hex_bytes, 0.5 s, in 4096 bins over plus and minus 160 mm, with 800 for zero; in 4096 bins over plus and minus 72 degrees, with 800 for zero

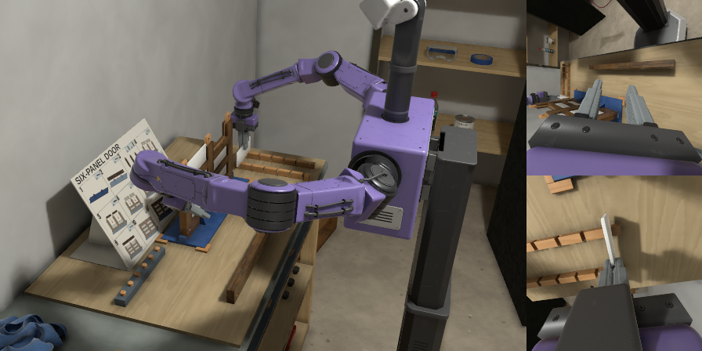R -43 991 1972, 1 100 0, -96 1 29, 5. L -116 802 1261, 56 70 45, -32 68 -66, 40. Base. Camera 1924, 1 49 87, 100 -3 0

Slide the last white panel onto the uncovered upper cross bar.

7FA7F870C800800800FFF800800800800800800932800800800
